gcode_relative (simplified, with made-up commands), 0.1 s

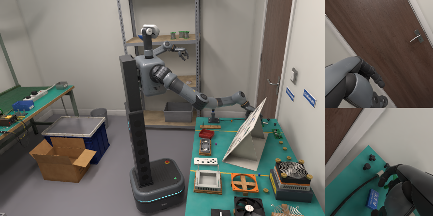R 697 -369 24, -4 -16 -99, 86 -51 4, 31, tips 17 14 108, 27 78 109, 6 44 75, -13 40 67. L 499 421 355, 37 -22 -90, -86 27 -42, 7, tips 16 -29 124, 25 -63 125, 6 -44 75, -13 -40 67. Base. Camera -312 -1625 910, 23 87 -44, 95 -29 -8

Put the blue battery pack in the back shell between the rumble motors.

T1 G91 G1 X-0.3 Y-0.1 Z-4.7 A0.0 B0.0 C0.0 S30.8
T2 G91 G1 X0.0 Y0.0 Z0.0 A0.0 B0.0 C0.0 S7.5
